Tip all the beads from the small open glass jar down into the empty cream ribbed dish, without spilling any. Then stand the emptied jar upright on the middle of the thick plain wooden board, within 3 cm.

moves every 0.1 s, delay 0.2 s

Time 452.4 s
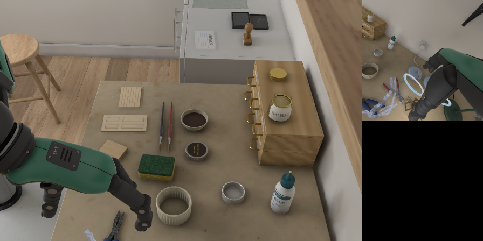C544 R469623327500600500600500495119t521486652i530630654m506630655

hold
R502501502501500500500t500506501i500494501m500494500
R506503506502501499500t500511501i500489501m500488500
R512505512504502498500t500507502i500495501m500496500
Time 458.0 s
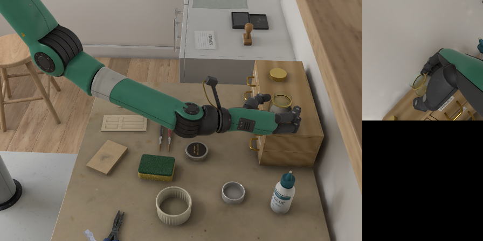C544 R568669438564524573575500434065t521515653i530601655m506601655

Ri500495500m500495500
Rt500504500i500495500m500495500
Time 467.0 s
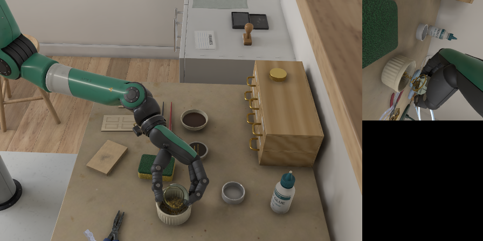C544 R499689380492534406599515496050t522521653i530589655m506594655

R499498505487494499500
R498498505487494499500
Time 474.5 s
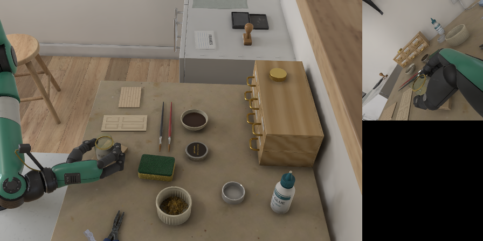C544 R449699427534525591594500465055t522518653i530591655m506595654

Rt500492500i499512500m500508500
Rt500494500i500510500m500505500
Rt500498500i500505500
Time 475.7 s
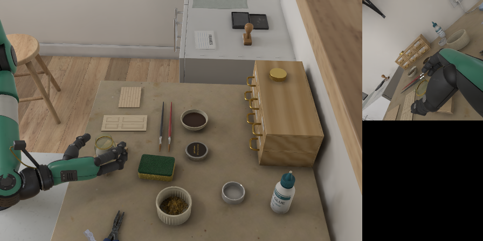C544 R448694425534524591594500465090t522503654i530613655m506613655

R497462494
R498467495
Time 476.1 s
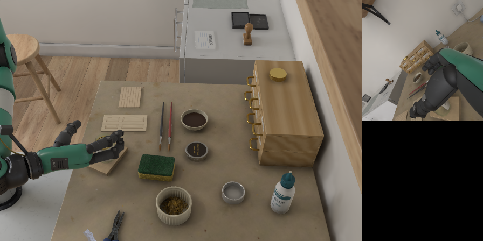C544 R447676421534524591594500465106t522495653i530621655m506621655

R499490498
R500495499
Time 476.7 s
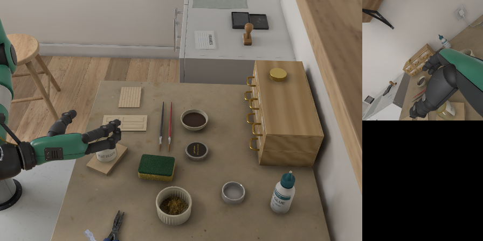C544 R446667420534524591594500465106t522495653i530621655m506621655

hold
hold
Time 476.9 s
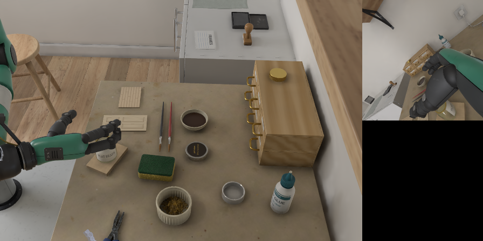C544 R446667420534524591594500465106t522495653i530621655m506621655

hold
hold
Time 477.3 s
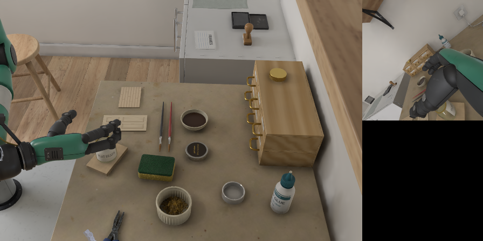C544 R446667420534524591594500465106t522495653i530621655m506621655

done
